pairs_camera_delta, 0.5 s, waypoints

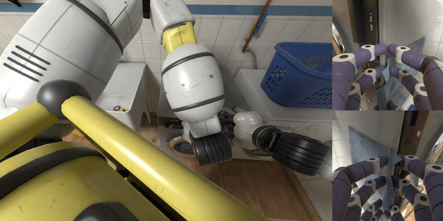R 315 47 622, -10 -19 98, 8 98 20, 1, tips 29 -8 232, 29 18 232, -29 12 235, -29 -14 235. L 135 37 637, 4 -19 98, 3 -98 -20, 0, tips 29 10 235, 29 -13 235, -29 -14 236, -29 13 236. Camera 1401, 0 -63 -78

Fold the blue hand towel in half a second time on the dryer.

R: position x=+0 y=+0 z=+0 grip=-1 thumb thumb_x=+0 thumb_y=+20 thumb_z=-10 index index_x=+0 index_y=-28 index_z=-14 middle middle_x=+0 middle_y=-38 middle_z=-21 ring ring_x=+0 ring_y=+39 ring_z=-21 | L: position x=+0 y=+2 z=-1 rotation rx=+0.1 ry=+0.1 rz=+0.0 thumb thumb_x=+0 thumb_y=-18 thumb_z=-7 index index_x=+0 index_y=+26 index_z=-11 middle middle_x=+0 middle_y=+28 middle_z=-12 ring ring_x=+0 ring_y=-27 ring_z=-12
